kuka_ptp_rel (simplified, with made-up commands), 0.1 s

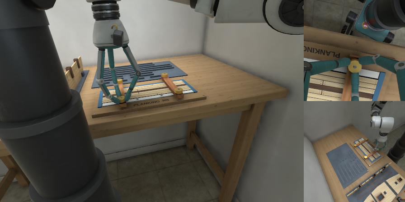R joints 6 36 -50 131 -152 105 155, 195 -78 863, 0 0 -100, 5 100 0, 19, tips 0 -14 199, 14 7 199, -14 10 199. Torso joints 527. Base. Camera -201 -196 1070, 87 6 -49, 4 -100 -6

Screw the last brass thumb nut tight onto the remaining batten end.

PTP_REL {A1 -0.02, A2 -0.07, A3 0.03, A4 -0.09, A5 -0.01, A6 -0.01, A7 0.11}
GRIP(17.5)
SET_thumb({thumb_x 0.0, thumb_y -3.6, thumb_z 1.0})
SET_index({index_x 5.2, index_y 0.5, index_z 1.5})
SET_middle({middle_x -3.5, middle_y 4.1, middle_z 1.5})
